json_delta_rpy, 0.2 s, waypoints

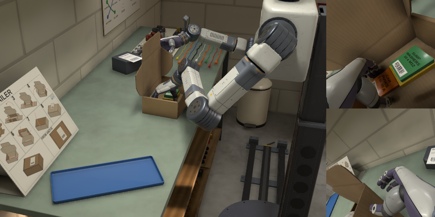R 572 -208 1027, 3 94 -35, 100 -5 -4, 46, tips 15 9 124, 21 72 125, 7 70 126, -14 71 123, -28 72 111. L 503 -31 858, 0 0 -100, -100 6 0, 66, tips 15 -6 124, 21 -88 125, 4 -88 125, -13 -89 122, -27 -90 109. Base. Camera 100 1541 1704, 22 -85 -47, -97 -26 1

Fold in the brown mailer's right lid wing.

{"right": {"position": {"x": -17.9, "y": -53.0, "z": 0.0}, "rotation": {"roll": 0.0, "pitch": 0.0, "yaw": 0.1}, "grip": 0.83, "thumb": {"thumb_x": 0.0, "thumb_y": -12.0, "thumb_z": 0.0}, "index": {"index_x": 0.0, "index_y": 21.0, "index_z": 0.0}, "middle": {"middle_x": -2.0, "middle_y": 18.7, "middle_z": 0.5}, "ring": {"ring_x": 2.0, "ring_y": 16.0, "ring_z": -1.0}, "little": {"little_x": -1.0, "little_y": 21.0, "little_z": -3.0}}, "left": {"position": {"x": -5.9, "y": 1.0, "z": 43.0}, "rotation": {"roll": 0.0, "pitch": 0.1, "yaw": 0.1}, "grip": 0.73, "thumb": {"thumb_x": -1.1, "thumb_y": 3.8, "thumb_z": -0.1}, "index": {"index_x": 0.1, "index_y": -0.6, "index_z": 0.0}, "middle": {"middle_x": -0.3, "middle_y": -1.3, "middle_z": 0.4}, "ring": {"ring_x": 0.0, "ring_y": -0.2, "ring_z": 0.0}, "little": {"little_x": 0.1, "little_y": 0.2, "little_z": 0.4}}, "base": {"forward": 0.0, "left": 0.8, "turn_left": 0.0}}
